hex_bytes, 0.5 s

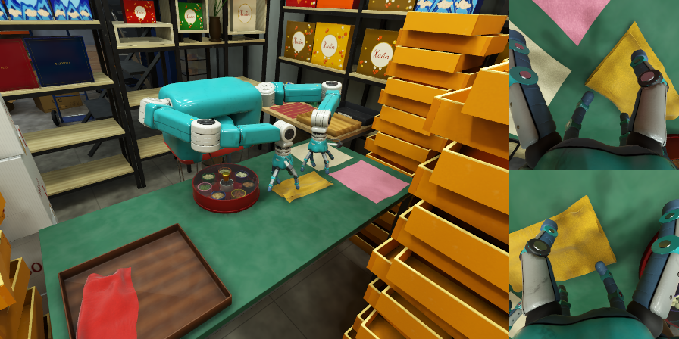R 131 606 903, 5 100 -7, -83 8 55, 68, tips 0 -70 123, 96 0 108, 0 11 123, -83 0 119. L 292 599 1032, 4 100 -6, 50 -8 -86, 66, tips 0 70 123, 97 0 108, 0 -9 123, -75 0 122. Base. Camera 648, 2 52 85, 100 -4 0

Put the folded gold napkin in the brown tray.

8077DE7E57E27D46C670580090D8007FE80080D80092880076E80078486177B7D583E7F99767538006F08017FC8008108006EB7FE6F380075A800800800
